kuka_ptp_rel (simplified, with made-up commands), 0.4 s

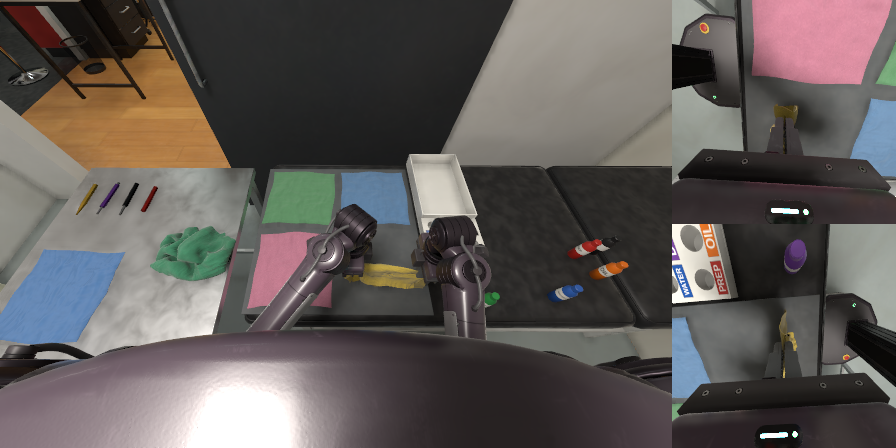R joints -17 -5 4 123 -13 -107 -84, 352 -223 132, -1 0 -100, -100 -1 1, 3. L joints 2 -4 -40 104 -5 -109 -45, 363 -35 142, 0 0 -100, 100 0 0, 2. Torso joints 751. Base. Camera 122 0 749, 52 1 -85, 1 -100 0

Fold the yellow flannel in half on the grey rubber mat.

R: PTP_REL {A1 1.81, A2 1.05, A3 -0.38, A4 -5.27, A5 -0.05, A6 3.43, A7 0.98}
R: GRIP(5.4)
L: PTP_REL {A1 -0.08, A2 0.45, A3 0.48, A4 -3.53, A5 -0.21, A6 3.90, A7 -0.21}
L: GRIP(0.0)
